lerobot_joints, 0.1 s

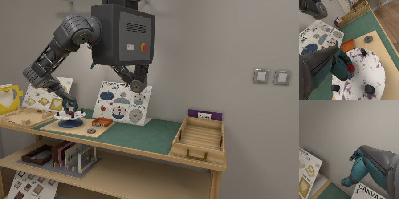R joints 9 12 -17 133 -29 -97 71, 515 -249 389, 52 6 -85, 50 -83 25, 48, tips 15 3 124, 15 90 125, 6 44 74, -10 40 66. L joints 45 16 -69 66 86 -81 -98, 442 22 95, 0 0 -100, 73 68 0, 22, tips 15 -29 124, 23 -67 125, 6 -65 124, -10 -40 61. Torso joints 607. Base. Camera -767 862 533, 55 -81 -23, -82 -57 5
{"right_j1.pos": 8.8, "right_j2.pos": 11.9, "right_j3.pos": -17.0, "right_j4.pos": 132.8, "right_j5.pos": -29.1, "right_j6.pos": -96.5, "right_j7.pos": 70.9, "right_grip.pos": 50, "right_thumb_x.pos": 15.3, "right_thumb_y.pos": 3.5, "right_thumb_z.pos": 124.2, "right_index_x.pos": 14.8, "right_index_y.pos": 89.9, "right_index_z.pos": 125.4, "right_middle_x.pos": 5.9, "right_middle_y.pos": 43.5, "right_middle_z.pos": 73.8, "right_ring_x.pos": -10.1, "right_ring_y.pos": 40.2, "right_ring_z.pos": 66.1, "left_j1.pos": 45.5, "left_j2.pos": 16.0, "left_j3.pos": -69.0, "left_j4.pos": 65.6, "left_j5.pos": 86.3, "left_j6.pos": -80.9, "left_j7.pos": -98.5, "left_grip.pos": 23, "left_thumb_x.pos": 15.0, "left_thumb_y.pos": -29.2, "left_thumb_z.pos": 123.6, "left_index_x.pos": 23.4, "left_index_y.pos": -66.7, "left_index_z.pos": 124.9, "left_middle_x.pos": 5.6, "left_middle_y.pos": -65.5, "left_middle_z.pos": 124.4, "left_ring_x.pos": -9.8, "left_ring_y.pos": -40.2, "left_ring_z.pos": 61.1, "t1.pos": 606.7, "forward.pos": 0.0, "left.pos": 0.0, "turn_left.pos": 0.0}

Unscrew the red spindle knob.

{"right_j1.pos": 8.7, "right_j2.pos": 11.9, "right_j3.pos": -17.0, "right_j4.pos": 132.8, "right_j5.pos": -29.1, "right_j6.pos": -96.5, "right_j7.pos": 70.9, "right_grip.pos": 50, "right_thumb_x.pos": 15.1, "right_thumb_y.pos": 3.5, "right_thumb_z.pos": 124.8, "right_index_x.pos": 15.4, "right_index_y.pos": 89.9, "right_index_z.pos": 125.7, "right_middle_x.pos": 5.9, "right_middle_y.pos": 43.6, "right_middle_z.pos": 73.9, "right_ring_x.pos": -10.1, "right_ring_y.pos": 40.2, "right_ring_z.pos": 65.8, "left_j1.pos": 45.0, "left_j2.pos": 16.7, "left_j3.pos": -68.5, "left_j4.pos": 66.7, "left_j5.pos": 86.2, "left_j6.pos": -79.9, "left_j7.pos": -96.6, "left_grip.pos": 7, "left_thumb_x.pos": 19.0, "left_thumb_y.pos": -61.2, "left_thumb_z.pos": 110.6, "left_index_x.pos": 21.4, "left_index_y.pos": -48.7, "left_index_z.pos": 118.9, "left_middle_x.pos": 5.6, "left_middle_y.pos": -50.5, "left_middle_z.pos": 118.4, "left_ring_x.pos": -9.8, "left_ring_y.pos": -40.2, "left_ring_z.pos": 58.1, "t1.pos": 606.7, "forward.pos": 0.0, "left.pos": 0.0, "turn_left.pos": 0.0}
